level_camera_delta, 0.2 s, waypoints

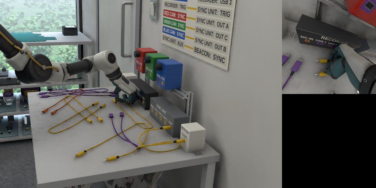R -54 497 1358, -13 98 17, 99 13 -2, 6, tips 18 31 107, 18 61 107, 6 44 74, -10 41 66, -21 39 60. Base. Camera 494, 1 31 95, 100 -3 0

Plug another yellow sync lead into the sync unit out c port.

R501504500499500501502t500500500i499505501m500500500r500500499l501500499 B500500500
